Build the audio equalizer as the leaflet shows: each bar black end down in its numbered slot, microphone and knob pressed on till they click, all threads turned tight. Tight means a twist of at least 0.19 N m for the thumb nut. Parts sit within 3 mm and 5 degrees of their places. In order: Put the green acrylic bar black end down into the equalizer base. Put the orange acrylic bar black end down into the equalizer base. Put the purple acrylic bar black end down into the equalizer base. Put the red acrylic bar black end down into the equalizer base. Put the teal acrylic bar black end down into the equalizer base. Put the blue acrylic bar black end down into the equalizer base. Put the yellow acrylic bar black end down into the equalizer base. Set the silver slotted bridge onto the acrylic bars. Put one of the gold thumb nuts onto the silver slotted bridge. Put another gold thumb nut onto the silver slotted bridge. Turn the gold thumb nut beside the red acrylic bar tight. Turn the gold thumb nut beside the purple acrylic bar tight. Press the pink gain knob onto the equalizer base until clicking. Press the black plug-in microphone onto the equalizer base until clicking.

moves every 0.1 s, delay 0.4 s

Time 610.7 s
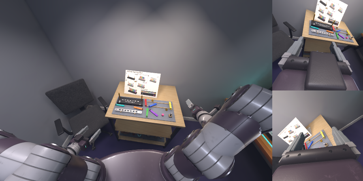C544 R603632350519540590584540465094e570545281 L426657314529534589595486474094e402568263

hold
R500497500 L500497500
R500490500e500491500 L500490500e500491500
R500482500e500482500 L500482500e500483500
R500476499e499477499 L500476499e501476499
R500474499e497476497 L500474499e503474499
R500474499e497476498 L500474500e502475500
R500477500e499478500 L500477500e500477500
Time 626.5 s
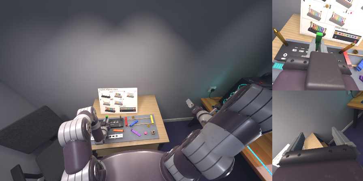C544 R602631350519540590584540465094e570545281 L428705360491536593600500510017e430617316

L500504499
L500503499
hold
hold
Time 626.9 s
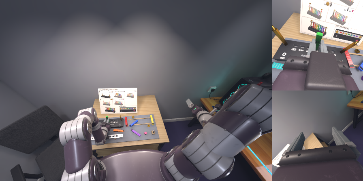C544 R602631350519540590584540465094e570545280 L428708360491536593600500510017e430620316

L500500499500500500510
L500500499500500500505
L500500499
hold
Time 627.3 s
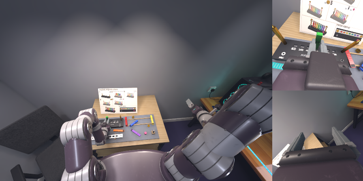C544 R602631350519540590584540465094e570545281 L428709360491536593600500510017e430621316

L500498495
L501494487
L501493482498499498500
L500495484494498496500
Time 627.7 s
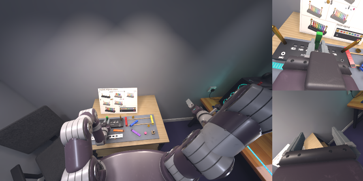C544 R602631350519540590584540465094e570545280 L428710360491536593600500510022e430621316

L498499489489496493500
L497503492484493490500
L498506493480491488500
L499508491478490487500
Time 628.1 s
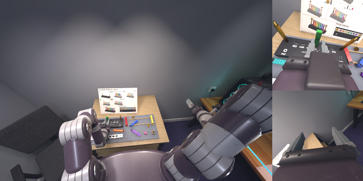C544 R602631350519540590584540465094e570545281 L429708355491538592599498511022e429617315

L499508490478489487500
L500507489479487487500
L502507488479486488500
L504507487479486489500
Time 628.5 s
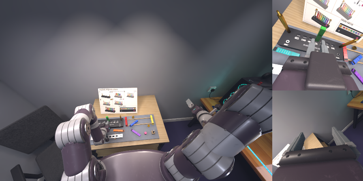C544 R602631350519540590584540465094e570545281 L428709352490557582597489520022e430608316

L505506487479486490500
L507506487478485490500
L508505487478484491500
L510504488478484492500
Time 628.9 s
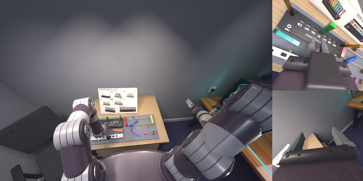C544 R602631350519540590584540465094e570545281 L428713348490583555587480545022e433595318

L510502490481486493500
Re501500500 L508500494487490495500e504498510
Re500500500 L506500497492493497500e502499513
Re499500500 L504500499493495498500e501499517
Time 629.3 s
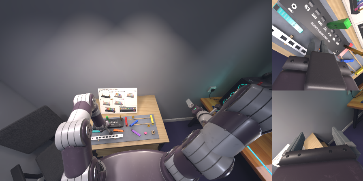C544 R602631350519540590584540465094e570545281 L431716342494596526571486569022e437591320

L504500498494495498500
L505500496494496498500
L505500495494496498500
L506499496492493498500
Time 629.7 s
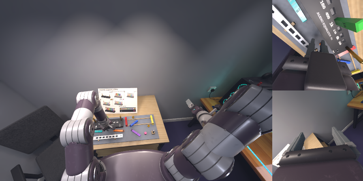C544 R602632350519540590584540465094e570546281 L435717340498600509561494579022e438591323

L510500496488488495500
L514500496485484491500
L516499497487482487500
L516498499492481483500
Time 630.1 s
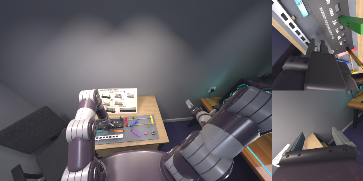C545 R602633350519540590584540465094e570547280 L437718339501600499555500583022e438592326

L515498501497480481500
L514499503500481480500
L513500504503482481500
L511501504505484484500
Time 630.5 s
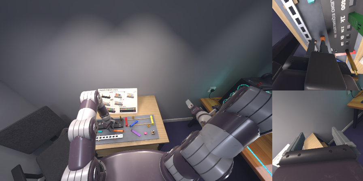C545 R602633350519540590584540465094e569546280 L442718338514597482537511592022e437595328

L509503503504489489500
L507505502503494493500
L505505500502497497500
L502503499
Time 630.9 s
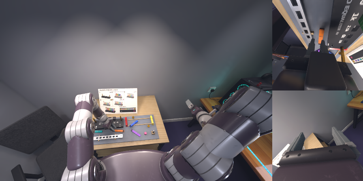C544 R602633350519540590584540465094e570546280 L449718339544589489514506599022e429600327

L501501499
hold
L500500499
hold
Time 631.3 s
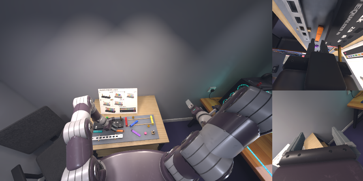C544 R602633350519540590584540465094e570546280 L452720341554584498503501600022e426604326

hold
hold
L501501499
L502503499
L502504500
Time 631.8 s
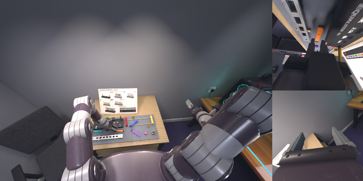C544 R602633350519540590584540465094e570546280 L452721341554584498503501600022e426605326

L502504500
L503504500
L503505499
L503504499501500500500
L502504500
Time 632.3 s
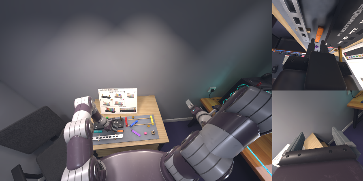C544 R602633350519540590584540465094e570546280 L453722341554584498503501600022e426606326

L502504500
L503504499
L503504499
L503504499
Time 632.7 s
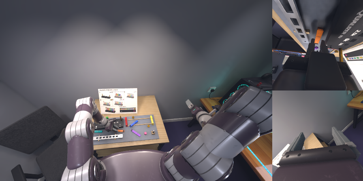C544 R602633350519540590584540465094e570546280 L455724341554584498503500600022e427608327

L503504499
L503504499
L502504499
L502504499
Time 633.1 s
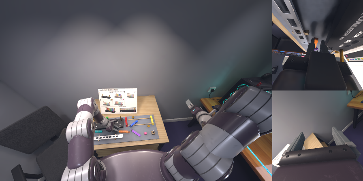C544 R602633350519540590584540465094e570546280 L456726341554584499503500600022e428610327

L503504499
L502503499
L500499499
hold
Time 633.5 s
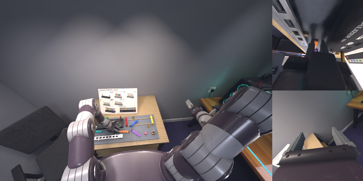C544 R602633350519540590584540465094e570546280 L457728341554584498503500600022e429612327

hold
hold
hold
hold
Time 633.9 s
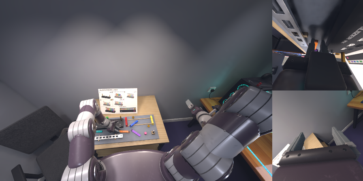C544 R602633350519540590584540465094e570547281 L458729341554584498503500600022e430613328

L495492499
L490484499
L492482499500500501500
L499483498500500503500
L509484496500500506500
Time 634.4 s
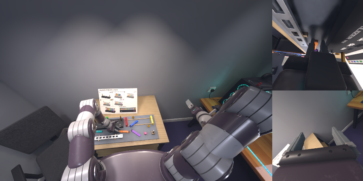C544 R602633350519540590584540465094e570546280 L457729341554584499503500600022e429611327

L517486494500500507500
L516492494500500506500
L511499495
L506503497500500501500
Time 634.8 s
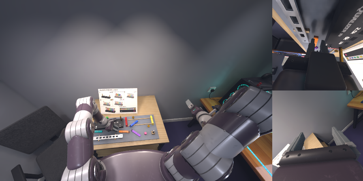C544 R603633350519540590584540465094e570546280 L456721341552586499502500600022e431603326

L503503499
L501502500
hold
L500500499
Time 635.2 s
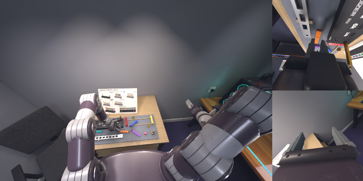C544 R602633350519540590584540465094e569546280 L461719339545589499502500600022e437600327

hold
hold
hold
L504507499499500500505
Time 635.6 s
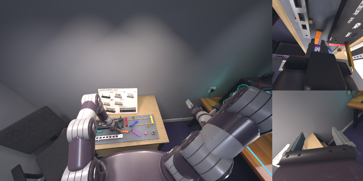C545 R602633350519540590584540465094e570546280 L462720339545589499502500600022e438600327

L508515500
L509518500
L509517499
L507513499
L504507499
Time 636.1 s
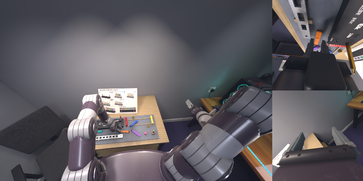C544 R602633350519540590584540465094e570546280 L464724340545589498502501600027e439604328

L501502499
hold
hold
L499500499500500501473
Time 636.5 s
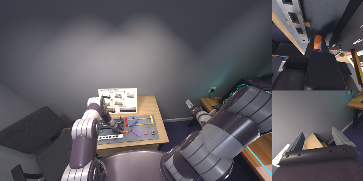C545 R602633350519540590584540465094e569546280 L467730339545589498502501600027e441609329

hold
hold
hold
L500492499
L500479499
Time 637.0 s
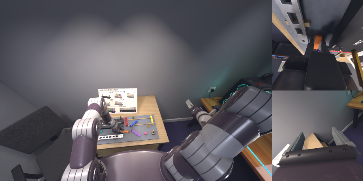C544 R602633350519540590584540465094e570546280 L467730339545589498502501600019e442609329

L496472497500502502500
L491473491500507505500
L483478487501513510500
L476483486502519514500
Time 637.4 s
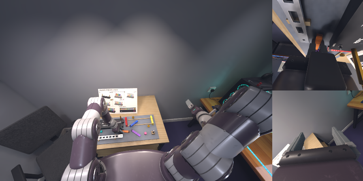C545 R602633350519540590584540465094e570546280 L467728339544590498502501600017e442608328

L471488487503522517500
L470490489504523518500
L474492492504521516500
L480494495504516512500
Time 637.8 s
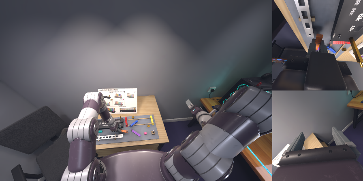C544 R602633350519540590584540465094e570547280 L460716335532595494519500598017e443593326

L484496496503512509500
L486496498504511507500
L484497498505513508500
L478495497507517511500
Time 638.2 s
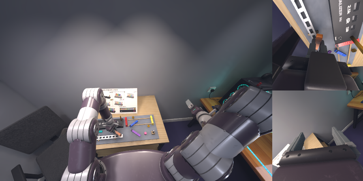C544 R602633350519540590584540465094e570546280 L451713333510599493544502590017e445587326

L473492498509521514500
L471491501511523515500
L472491504513523514500
L473491507515522512500
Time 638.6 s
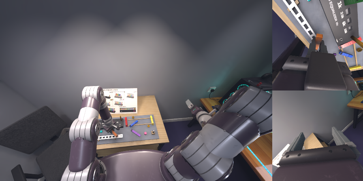C545 R602633350519540590584540465094e570546280 L442711332496600501563502578017e445584326

L474490510517522511500
L476489512519520510500
L478488513521519509500
L480488515523517507500
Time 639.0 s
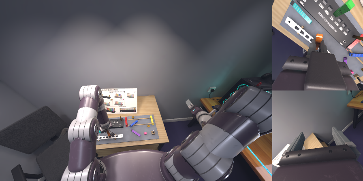C544 R602633350519540590584540465094e569547280 L431707334480595523584505554017e442583325

L482489516525516505500
L484490517526514504500
L486492518527512502500e452539489
L489498520525510500500e458543489
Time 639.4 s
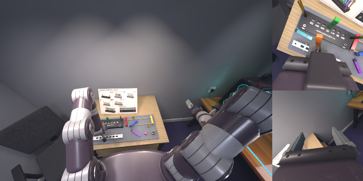C544 R602633350519540590584540465094e570546280 L421703340479581554595505530017e429589324

L491504520521507500500
L494509518513504500500
L497510515506502500500
L499507510
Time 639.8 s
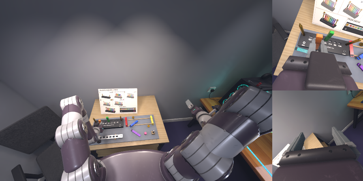C544 R602633350519540590584540465094e570547281 L416701347487559580599502515017e415599321

L500503505
hold
hold
L499500499
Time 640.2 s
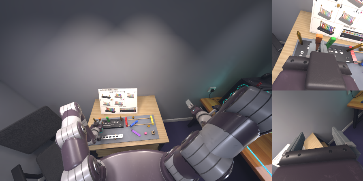C544 R602633350519540590584540465094e570547280 L414704355492545589600500509017e408612319

hold
hold
hold
L500499500
L499499503501500500500
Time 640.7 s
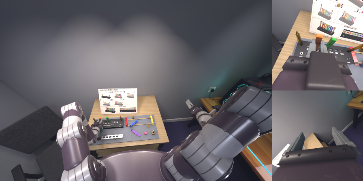C544 R602633350519540590584540465094e570547281 L414705356491545589600500510017e409612319

L499500504
L499500504501500500500
L498500504
L498500504501500500500
L499501504
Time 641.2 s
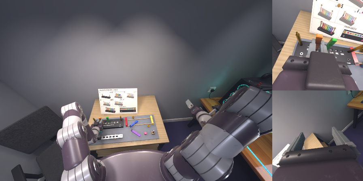C544 R602633350519540590584540465094e570547281 L413705357491545589600500510017e409612320

L499502503
L499503502
L500503500
L500504499
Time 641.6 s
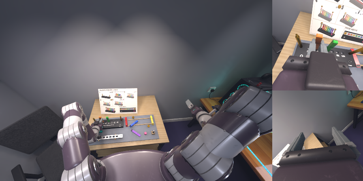C544 R602633350519540590584540465094e570547281 L413705359491544590600500510017e409613320

L500505499
L500505499
L500506499
L499507500
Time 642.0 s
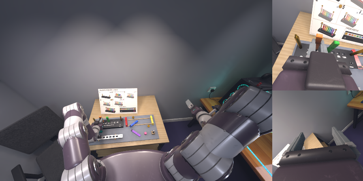C544 R602633350519540590584540465094e570547281 L412707360492544590600500510017e410614320

L499505499
L500504499
L500504499
hold
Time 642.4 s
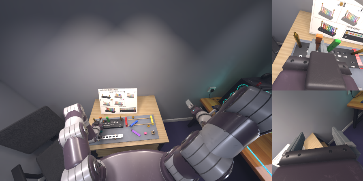C544 R602633350519540590584540465094e570547281 L412709360492543590600500510017e409617321

hold
hold
L500500500500500500500
hold
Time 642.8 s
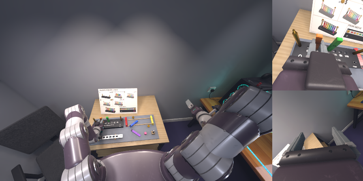C544 R602633350519540590584540465094e570547281 L413711360492543590600500510017e409619320

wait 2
L499500499500500500510
L499500499500500500505
L500499500
hold
L501498497
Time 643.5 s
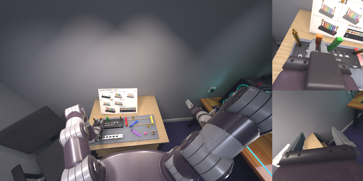C544 R602633350519540590584540465094e570547281 L412711360491543590600500510025e409619320

L501496489
L501492482
L502484484500501501500
L505478491499502502500
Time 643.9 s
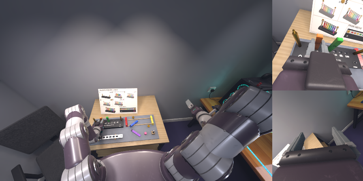C544 R602633350519540590584540465094e570547280 L413711360491543590600500510022e410619320

L515482496495506505500
L526489498490511509500
L534495497487515512500
L539499496486518514500
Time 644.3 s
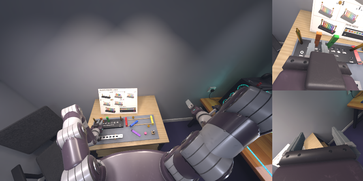C544 R603633350519540590584540465094e570547281 L414707354492544590600501509022e407617318

L540501495486519514500
L539502493486520514500
L538503491487520514500
L538504490487521514500
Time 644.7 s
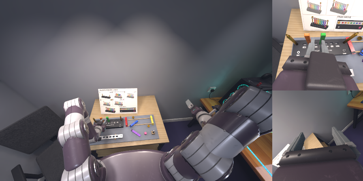C544 R602633350519540590584540464094e570547281 L427703353501559581598517487022e418603323

L537505490487521513500
L536505489487521513500
L536505488488521513500
L535504487488521512500
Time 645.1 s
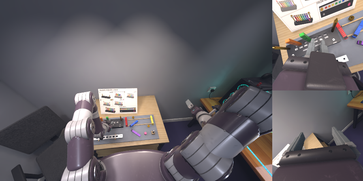C544 R602633350519540590584540464094e570547281 L442704351508573568586530459022e431596327

L534504486487522511500
L534505486487522511500
L534505486487522511500
L534505485486522510500
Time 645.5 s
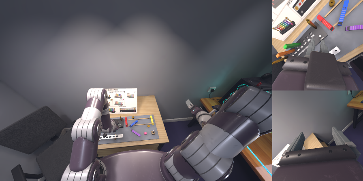C544 R602633350519540590584540464094e570547280 L457707347511585551562534430022e449590327

L535505486486522509500
L534505486485521508500
L535505485484521507500
L534505485485522508500
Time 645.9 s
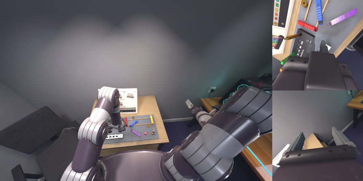C544 R602633350519540590584540464094e569547281 L474710341508596527526524407022e469585324

L532506487487522511500
L528507488491522513500
L524506492497521515500
L519506495503520515500
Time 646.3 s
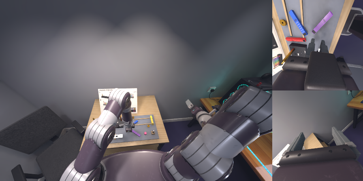C544 R602633350519540590584540464094e569547281 L488712336503600506498506400022e479585321

L516508498509519514500
L513509500512517512500
L509509501511512508500
L504510502508508504500
